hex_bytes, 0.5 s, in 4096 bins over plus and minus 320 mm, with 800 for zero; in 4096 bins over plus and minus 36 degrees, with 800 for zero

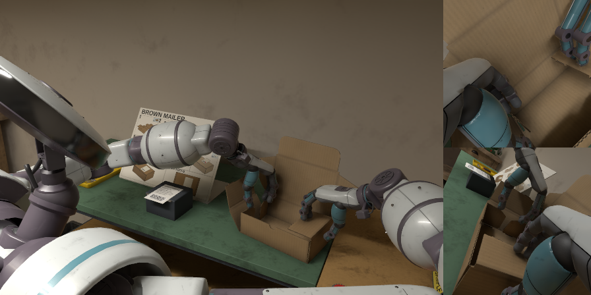R 290 543 881, -19 95 25, -58 -31 75, 62, tips 21 17 153, 30 100 155, 6 99 154. L 137 538 1008, 5 100 -4, -82 2 -57, 51, tips 21 -22 153, 30 -94 154, 6 -94 155. Base. Camera 1470, 1 34 94, 100 -3 0

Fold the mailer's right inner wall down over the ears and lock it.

7E97F1890A2B83C6C79DE8048467FC8007C97FC8007E580180080080080080080085D800800800800800800800800800800800800
